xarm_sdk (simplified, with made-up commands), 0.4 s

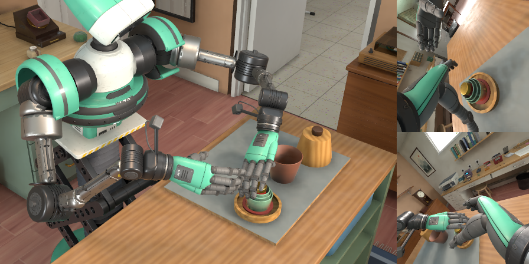R 552 -69 1090, -1 94 -34, 100 1 1, 96, tips 15 -10 124, 21 104 125, 4 103 126, -12 104 122, -28 101 104. L 575 61 973, 27 0 -96, -20 98 -6, 96, tips 15 36 106, 21 -130 107, 4 -130 108, -12 -130 105, -30 -121 88. Base. Camera 1216 -888 1877, -56 62 -55, 73 69 3
right.set_servo_cartesian([552.3, -68.8, 1090.1, 178.8, -70.1, 91.6])
right.set_gripper_position(850)
right.move_thumb(15.2, -10.0, 123.7)
right.move_index(21.1, 103.5, 124.8)
right.move_middle(3.5, 103.2, 125.7)
right.move_ring(-12.5, 104.0, 122.0)
right.move_little(-27.7, 101.2, 104.0)
left.set_servo_cartesian([574.9, 61.2, 972.6, -176.5, 15.3, -167.6])
left.set_gripper_position(850)
left.move_thumb(14.8, 36.4, 106.5)
left.move_index(21.2, -129.9, 106.9)
left.move_middle(3.7, -130.3, 108.2)
left.move_ring(-12.5, -130.3, 105.4)
left.move_little(-30.0, -121.1, 88.1)
base.move(0.0, 0.0, 0.0)

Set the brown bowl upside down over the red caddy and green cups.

right.set_servo_cartesian([551.6, -41.1, 1091.8, 178.7, -70.1, 91.7])
right.move_thumb(15.3, -9.7, 124.3)
right.move_index(21.1, 103.3, 124.8)
right.move_middle(3.6, 103.4, 125.7)
right.move_ring(-12.4, 103.6, 122.0)
right.move_little(-27.8, 102.7, 103.3)
left.set_servo_cartesian([563.1, 115.8, 1003.3, -177.7, 16.2, -161.1])
left.move_thumb(14.9, 36.7, 106.3)
left.move_index(21.0, -130.0, 106.8)
left.move_middle(3.6, -130.5, 108.1)
left.move_ring(-12.4, -130.8, 105.0)
left.move_little(-30.1, -124.3, 84.0)
base.move(0.1, -0.1, 0.0)
